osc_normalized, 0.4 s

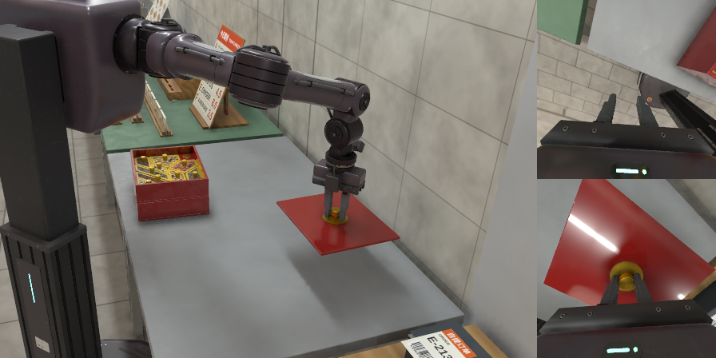R 237 -580 163, 0 -1 -100, -1 -100 1, 25. L 345 286 151, 0 0 -100, -42 -91 0, 36. Base. Camera -823 -951 795, 80 41 -44, 48 -88 4

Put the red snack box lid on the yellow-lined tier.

[0.044, 0.589, 0.009, 0.002, -0.003, -0.030, 1.00, 0.000, 0.000, 0.000, 0.000, 0.000, 0.000, 0.35, 0.000, 0.000, 0.000]
